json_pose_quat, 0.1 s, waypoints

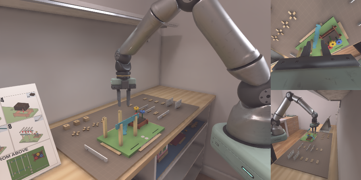R 462 -284 929, 1 12 -99, -99 -12 -3, 32. Base. Camera 521 447 1202, -15 -95 -27, -99 15 0
{"arm": {"position": [0.462, -0.284, 0.929], "rotation": [0.049, -0.747, 0.662, 0.034], "gripper": 0.032}, "base": [0.000, 0.000, 0.000]}

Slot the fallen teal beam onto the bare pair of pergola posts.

{"arm": {"position": [0.455, -0.301, 0.904], "rotation": [0.063, -0.675, 0.733, 0.050]}}
